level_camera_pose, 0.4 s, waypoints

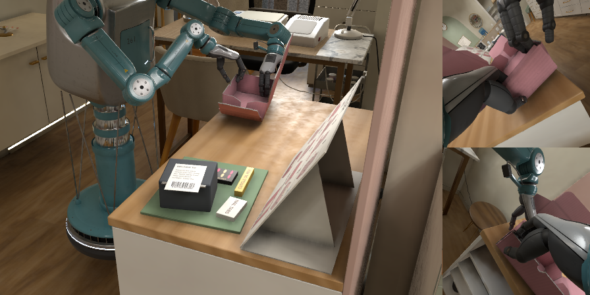R 46 595 1646, 19 98 -2, 98 -19 2, 19, tips 22 31 124, 21 67 124, 4 64 124. L 164 642 1642, -3 99 -12, 29 12 95, 3, tips 23 -39 122, 22 -57 126, 2 -56 125. Base. Camera 1486, 0 47 88, 100 -1 0
R511649661519598498598481502019t500500500i500500500m500500500 L541661660497599488529512595003t500500500i500500500m500500500 B500500500

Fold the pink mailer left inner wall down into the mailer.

R513641661512599502595488529026t493496500i501504501m500502501 L541661660497599488529512595000t506476487i498514494m502508496
